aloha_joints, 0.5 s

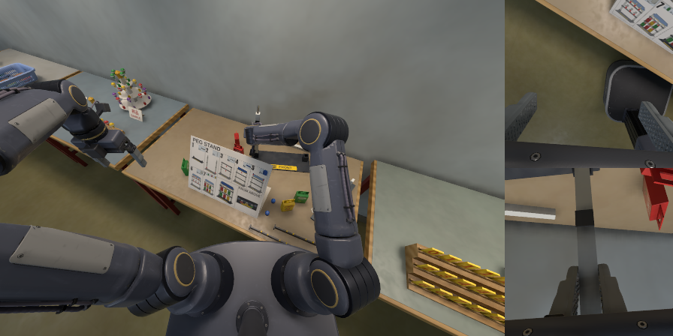R joints -16 65 7 73 -101 37 -80, 715 -23 213, 76 -8 -64, 11 99 0, 19. L joints 18 3 -2 93 -19 78 -17, 371 412 401, 0 0 -100, 0 -100 0, 110. Torso joints 566. Base. Head 0 54. Camera 46 2 830, 58 0 -81, 0 -100 0
[0.315, 0.051, -0.035, 1.623, -0.333, 1.355, -0.297, 1.00, -0.283, 1.129, 0.119, 1.280, -1.769, 0.644, -1.397, 0.18, 0.566, 0.000, 0.000, 0.000, 0.002, 0.950]

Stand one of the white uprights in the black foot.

[0.315, 0.051, -0.036, 1.623, -0.333, 1.355, -0.297, 1.00, -0.284, 1.129, 0.118, 1.281, -1.771, 0.645, -1.396, 0.38, 0.566, 0.000, 0.000, 0.000, 0.003, 0.950]
